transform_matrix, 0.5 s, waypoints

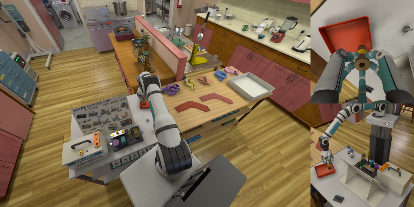R 708 -263 137, 0 0 -100, 20 98 0, 33, tips 0 -24 146, 23 -7 146, 15 20 146, -15 20 146, -23 -8 146. Base. Camera 5 138 1018, 50 -39 -77, -62 -79 0
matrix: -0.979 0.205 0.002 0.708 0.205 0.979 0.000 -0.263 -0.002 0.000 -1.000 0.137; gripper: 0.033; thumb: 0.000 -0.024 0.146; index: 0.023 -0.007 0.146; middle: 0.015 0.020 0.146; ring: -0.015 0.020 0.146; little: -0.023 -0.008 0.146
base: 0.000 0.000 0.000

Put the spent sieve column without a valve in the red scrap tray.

matrix: -0.979 0.205 -0.005 0.703 0.205 0.979 0.005 -0.271 0.006 0.004 -1.000 0.097; gripper: 0.018; thumb: 0.000 -0.006 0.136; index: -0.003 0.003 0.130; middle: 0.001 -0.003 0.131; ring: 0.001 -0.001 0.131; little: 0.000 0.000 0.133
